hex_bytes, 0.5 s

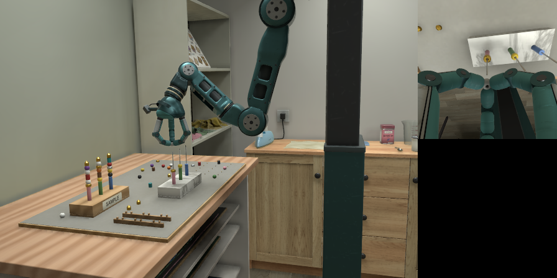R -126 228 1299, 0 100 0, 81 0 58, 9, tips 0 -14 136, 11 6 136, -10 6 136. Base. Camera 405, 0 16 99, 100 3 0

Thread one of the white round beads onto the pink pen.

8087FB85787F9BA7FFFFF8008008008008008007F47FF7F8800800800
